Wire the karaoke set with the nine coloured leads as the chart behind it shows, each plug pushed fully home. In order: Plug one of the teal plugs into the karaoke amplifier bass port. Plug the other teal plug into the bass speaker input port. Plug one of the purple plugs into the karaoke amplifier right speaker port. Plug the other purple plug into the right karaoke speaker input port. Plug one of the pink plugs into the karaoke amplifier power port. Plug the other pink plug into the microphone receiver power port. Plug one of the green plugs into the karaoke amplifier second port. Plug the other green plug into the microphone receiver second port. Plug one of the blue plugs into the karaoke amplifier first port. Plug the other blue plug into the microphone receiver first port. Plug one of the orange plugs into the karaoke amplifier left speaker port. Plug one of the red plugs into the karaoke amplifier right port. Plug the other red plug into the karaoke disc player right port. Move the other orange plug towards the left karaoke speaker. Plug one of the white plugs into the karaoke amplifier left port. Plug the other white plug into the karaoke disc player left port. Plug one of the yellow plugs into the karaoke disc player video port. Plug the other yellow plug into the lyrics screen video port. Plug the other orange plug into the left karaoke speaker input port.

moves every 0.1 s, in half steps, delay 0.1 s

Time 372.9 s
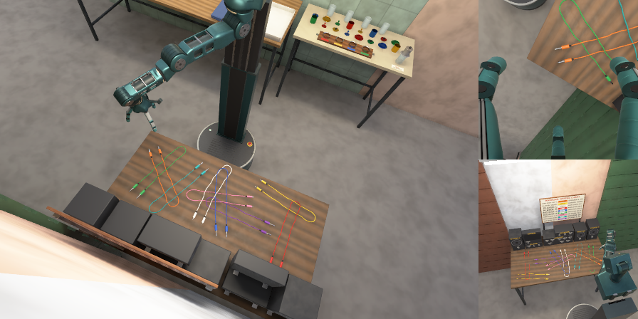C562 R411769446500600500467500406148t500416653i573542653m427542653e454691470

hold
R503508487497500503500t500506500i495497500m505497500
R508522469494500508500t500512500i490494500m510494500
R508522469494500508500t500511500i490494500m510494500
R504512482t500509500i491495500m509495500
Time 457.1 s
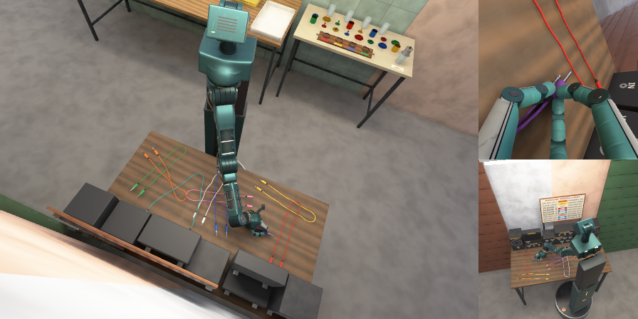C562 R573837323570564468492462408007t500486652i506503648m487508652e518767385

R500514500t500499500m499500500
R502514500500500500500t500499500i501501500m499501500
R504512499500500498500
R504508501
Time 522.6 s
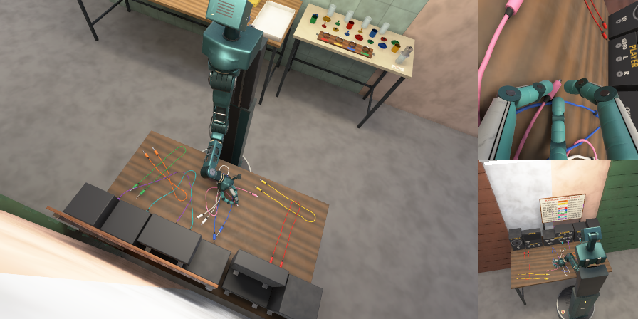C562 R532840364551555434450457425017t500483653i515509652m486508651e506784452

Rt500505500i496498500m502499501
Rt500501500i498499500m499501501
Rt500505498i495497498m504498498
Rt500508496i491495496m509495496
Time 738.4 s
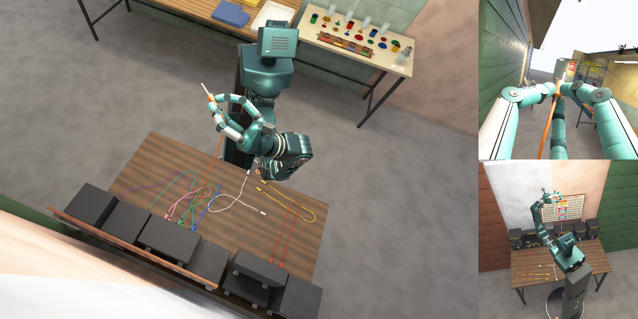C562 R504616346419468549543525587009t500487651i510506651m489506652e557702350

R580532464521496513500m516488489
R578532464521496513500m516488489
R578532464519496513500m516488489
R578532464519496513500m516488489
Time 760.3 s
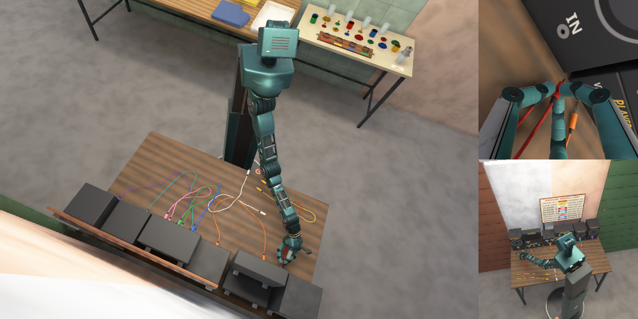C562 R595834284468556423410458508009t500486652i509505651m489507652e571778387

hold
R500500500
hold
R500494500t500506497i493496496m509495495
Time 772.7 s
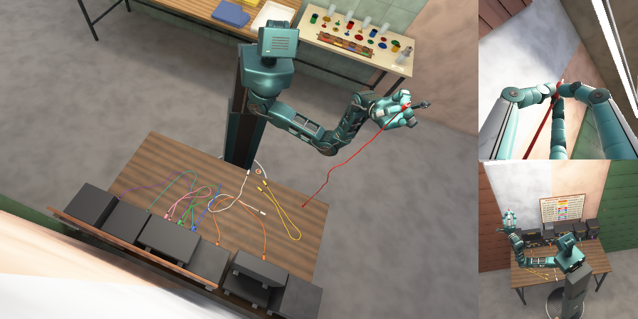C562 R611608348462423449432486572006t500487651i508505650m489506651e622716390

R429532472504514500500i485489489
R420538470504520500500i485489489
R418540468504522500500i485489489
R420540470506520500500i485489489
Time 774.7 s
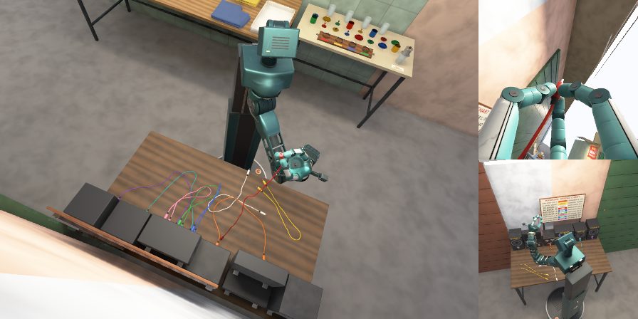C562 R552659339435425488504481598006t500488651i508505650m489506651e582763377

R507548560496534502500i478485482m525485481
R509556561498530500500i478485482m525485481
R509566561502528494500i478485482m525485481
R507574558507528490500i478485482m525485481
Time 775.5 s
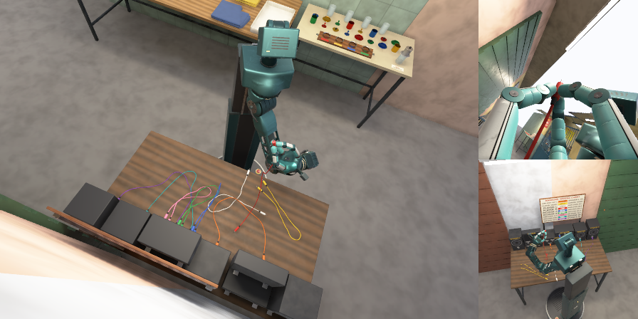C562 R554688366434427514546474585006t500488651i508504650m489506651e578783401

R505578556510526493500i478485482m525485481
R502580546510524493500i478485482m525485481
R491584526508518494500i478485482m525485481
R480588507508512496500i478485482m525485481
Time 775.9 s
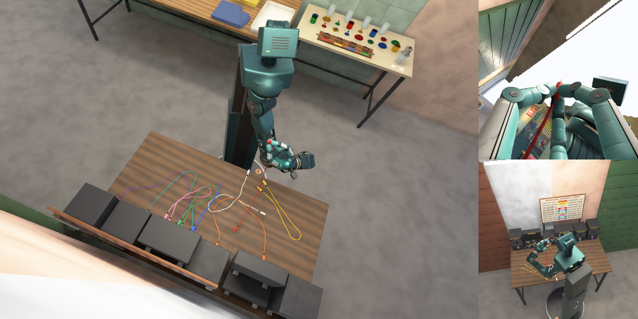C562 R555703376433428518557466575006t500488651i508504650m489506651e574789410

R472590493508510496500i478485482m525485481
R469590486510510497500i478485482m525485481
R469590484510510499500i478485482m525485481
R471590486510508499500i478485482m525485481
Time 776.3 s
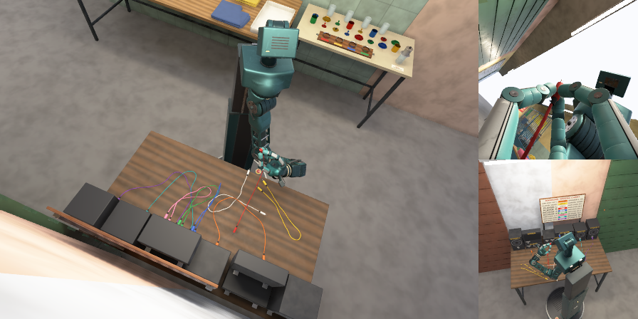C562 R550722376434427519563460567006t500488651i508504650m489506651e563793419

R469590486510508499500i478485482m525485481
R469588486510510501500i478485482m525485481
R469588484510510503500i478485482m525485481
R471588484510508503500i478485482m525485481
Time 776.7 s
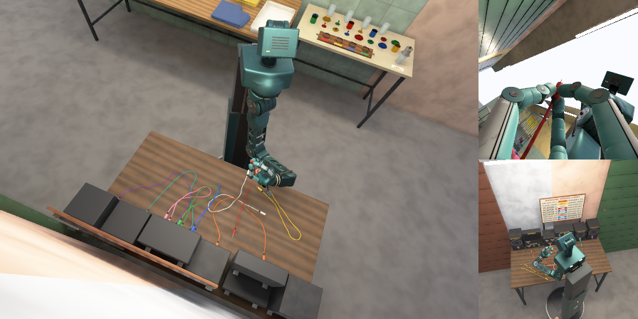C562 R542744372436425518569456558006t500488651i508504650m489506651e555795426

R473580487510506503500i478485482m525485481
R477574487506502498500i478485482m525485481
R481574485503492488500i478485482m525485481
R485572479499480480500i478485482m525485481
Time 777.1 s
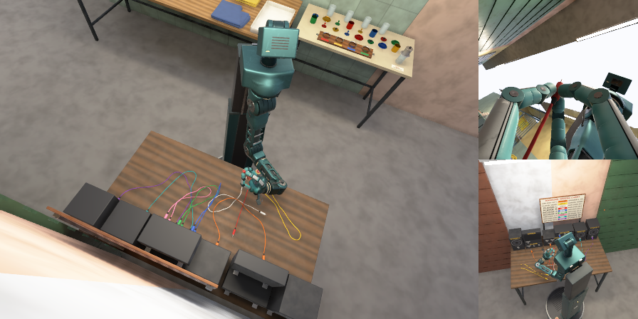C562 R537760370438423516571454553006t500488651i508504650m489506651e554796428

R487558475499474476500i478485482m525485481
R485544473499474474500i478485482m525485481
R483536473499472472500t500518489i480486483m524485482
R481534475500472472500t500514492i484488488m519488487
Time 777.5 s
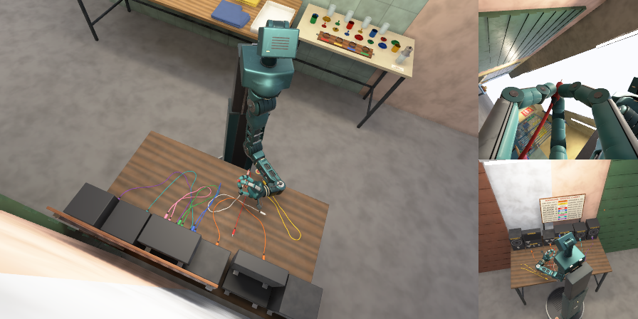C562 R533774363423436503550443565006t500488651i508504650m489506651e553796430

R481532475501472474500i485488488m518488487
R481530473501474476500t500513493i486489489m517489488
R481530473503474476500i486489489m517489488
R481530473503472474500i486489489m517489488
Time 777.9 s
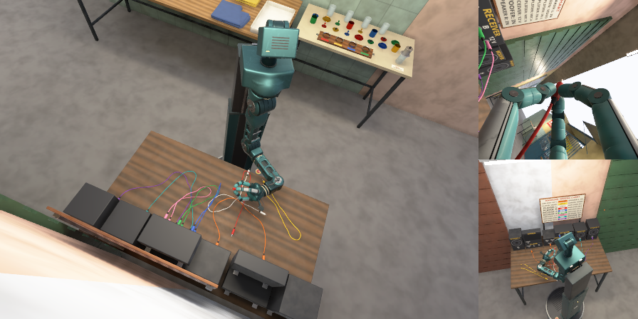C562 R529781358414450488527436572006t500487651i508504650m489506651e550796434

R481530473503472474500i486489489m517489488
R481528473503472474500i486489489m517489489
R481530473505472474500t500516491i483488487m520487486
R479530473505472474500t500518490i480486485m523486484
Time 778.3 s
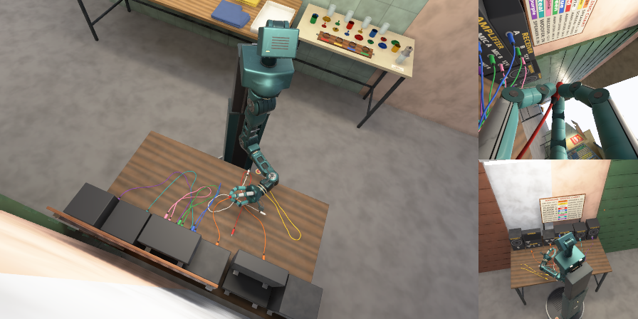C562 R525788351410468469500432573006t500487651i508504650m489506651e547796441

R479530473505472474500t500520488i478485482m525484481
R480530471507472476500i478485482m525484481
R480530471507472476500i478485482m525484481
R480532471507474474500i478485482m525484481
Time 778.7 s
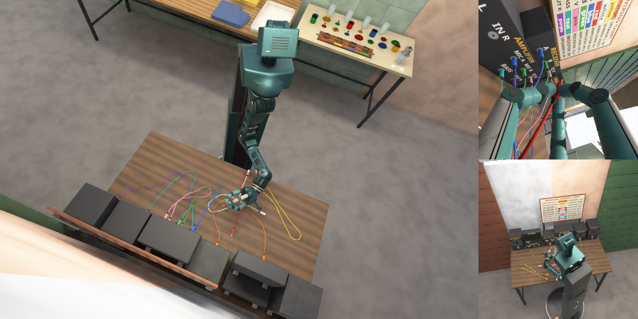C562 R520796343415488448469431566006t500488651i507504650m489506651e546795449

R480532469507474474500i478485482m525484481
R478532467509472476500t500517490i481486485m522486484
R476534467509472476500t500520488i478485482m525484481
R476534465509472474500i478485482m525484481
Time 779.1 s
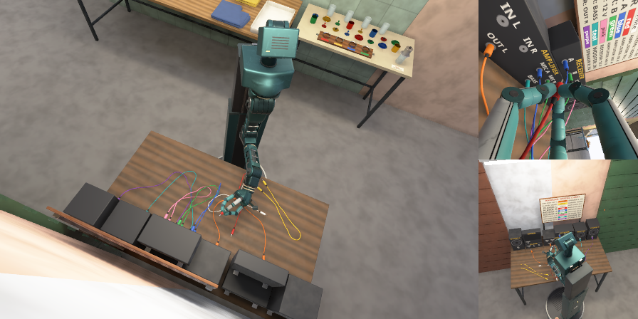C562 R516803337425505434448435555006t500488651i508504650m489506651e549795451

R476534463509472474500t500518490i481486484m522486484
R476534459509472476500t500515492i483488487m520487487
R475536453509472476500t500513493i486489489m517489489
R475536451509472476500i486489489m517488489
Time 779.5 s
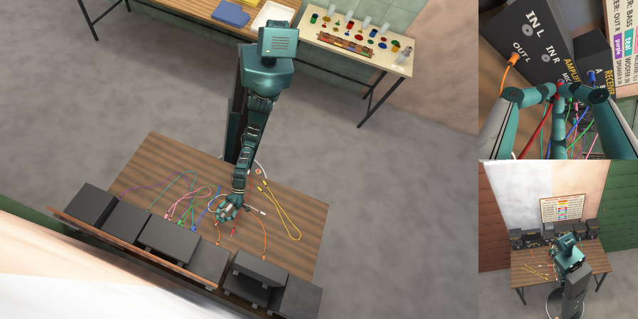C562 R511811329442521422428443538006t500488651i508504650m489506651e552796443

R475534449509476480500t500516491i483488487m520487486
R478526457509482486500t500514493i486489489m517488488
R487514477t500515492i484488488m519488487
R496504494502498498500t500513493i486489489m517488488
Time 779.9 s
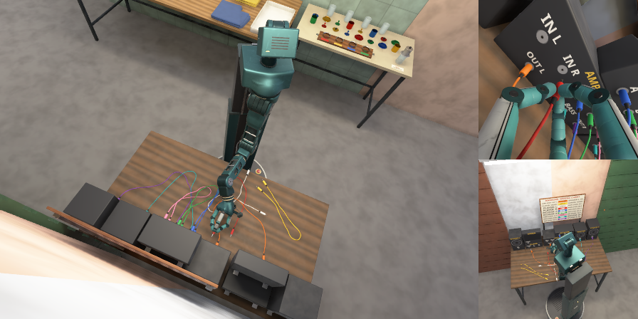C562 R506818318461534415415452520006t500487651i508504650m489506652e545796428

Ri486489489m517488488
Ri486489489m517488488
Ri486489489m517488488
Ri486489489m517488488
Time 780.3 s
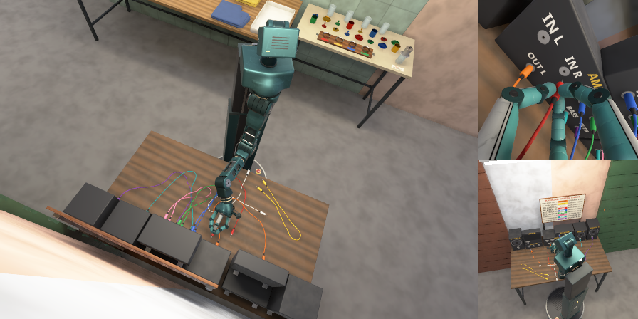C562 R506818318461535415414452520006t500487651i508504650m489506652e545796428

R495504490500498498500i486489489m517488488
R489508477i486489489m517488488
R491506479502498498500i486489489m517488488
R496502492i486489489m517488488
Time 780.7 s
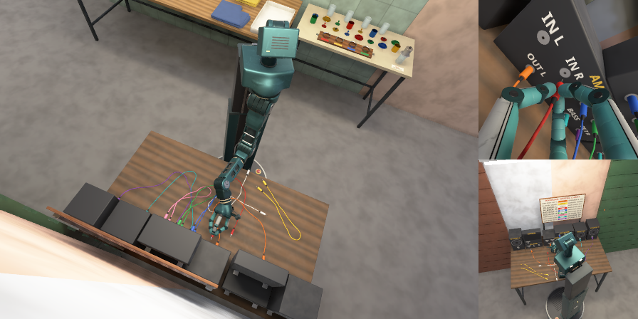C562 R505819315462535414414453519006t500487651i508504650m489506652e544795425

Ri486489489m517488488
Ri486489489m517488488
Ri486489489m517488488
R498498494i486489489m517488488
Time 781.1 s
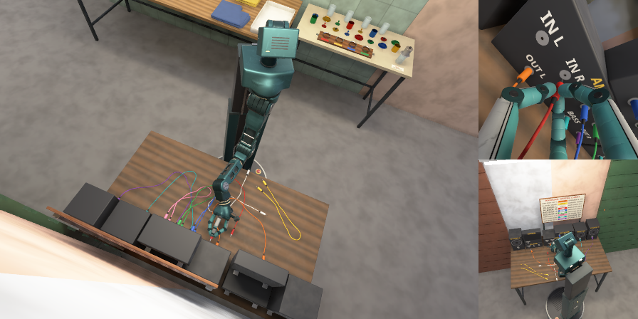C562 R504820314463536415413454518006t500487651i508504650m489506652e543795424

R495496486i486489489m517488488
R495496486i486489489m517488488
R496500492i486489489m517488488
R498500494i486489489m517488488
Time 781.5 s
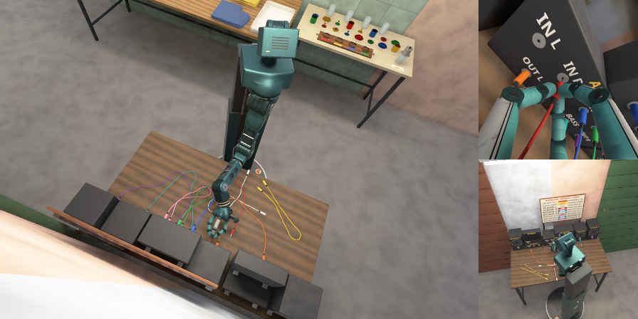C562 R503819312463536415413454518006t500487651i508504650m489506652e542795422

R498498494i486489489m517488488
R496500492i486489489m517488488
R496500492i486489489m517488488
Rt500515492i485488488m518487487
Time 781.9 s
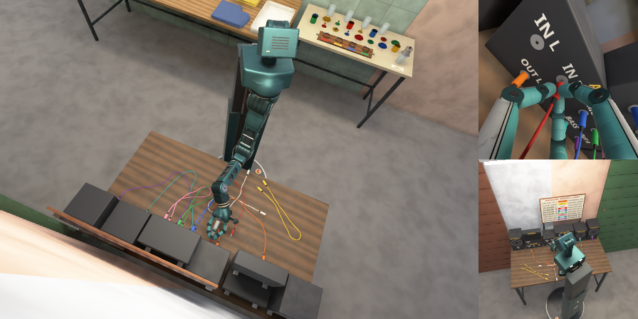C562 R503819311463536415413454518006t500487651i508504650m489506651e541794421

Rt500517490i482487486m521486485
Rt500519488i480485483m523484482
Rt500520488i479485482m524484481
R498500496i479485482m524484481
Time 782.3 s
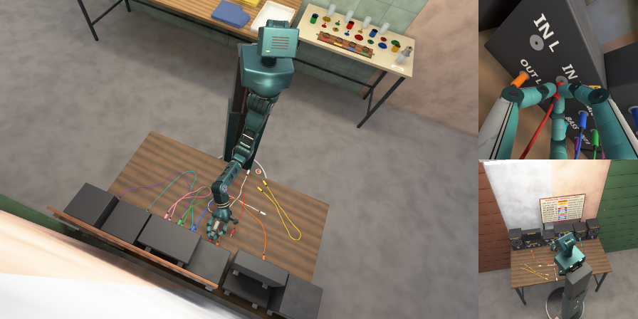C562 R503819310463536415413454518006t500488651i507504650m489506651e541794420

R496500494i479485482m524484481
R495502490i479485482m524484481
R495502488i479485482m524484481
R495500488i479485482m524484481
R493500488i479485482m524484481
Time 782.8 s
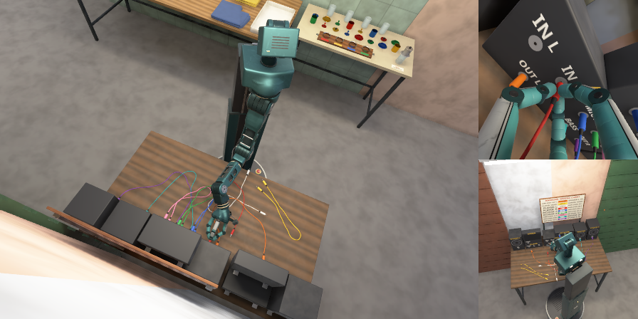C562 R502819310463536415413454518006t500488651i507504650m489506651e541794420

R493502486i479485482m524484481
R493502484i479485483m524484482
R491502481i479485483m524484482
R489502479i479485483m524483482
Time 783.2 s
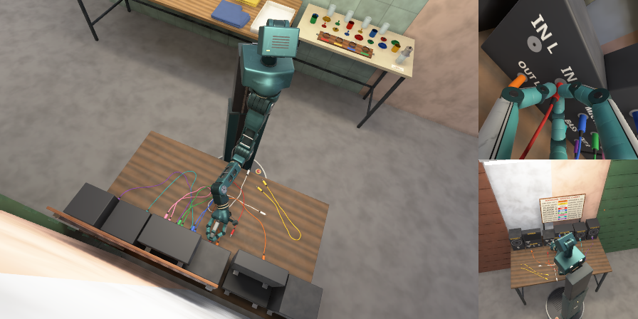C562 R502819309463536415413454518005t500488651i507504649m489506651e540794419

R489502477i479485483m524483482
R493500482i479485483m524483481
hold
hold
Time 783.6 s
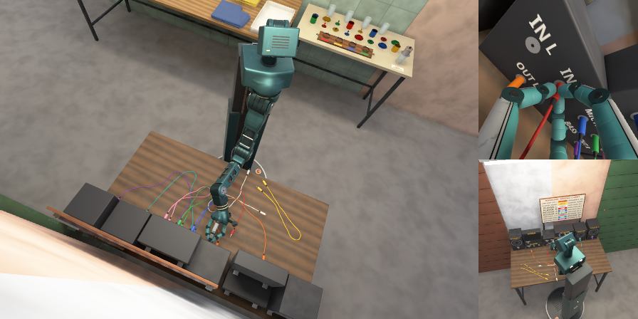C562 R502819308463536415413454518005t500488651i507504649m489506651e539793417

R496498492t500512494i486492491m517490490
R500498500t500502499i497498499m503498499
R500498502t500499500i501500500m499500500
R500498502t500499500i501501500
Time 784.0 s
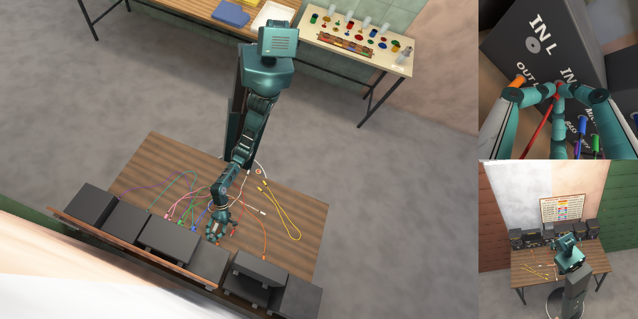C562 R502819308463536415413454518007t500487651i508504650m489506652e540794418

R502490508t500499499i502501499m499501499
R505480516t500498499m499501499
R510466529t500497499i503502500m498501499
R520458539t500499500i502501501m499501500
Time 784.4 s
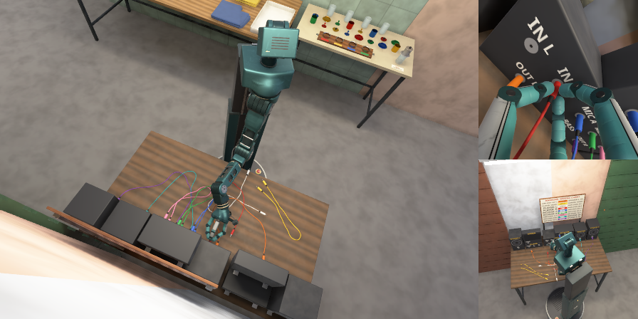C562 R502817310463536415413453518011t500484651i509505649m487508651e541794420

R539466556502500498500t500500501i504502502m498501501
R558486567508500496500t500500501i504502502
R571516566512502495500t500499501i504502502
R575542554514502493500
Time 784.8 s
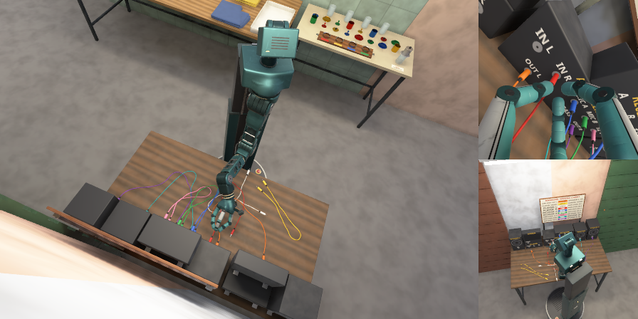C562 R510810321463539416413454517017t500483651i513507651m485509652e546796430

R576558542514502493500t500499501i502501501
R570566534516502493500
R559566527514502495500m499501500
R547560521510502495500
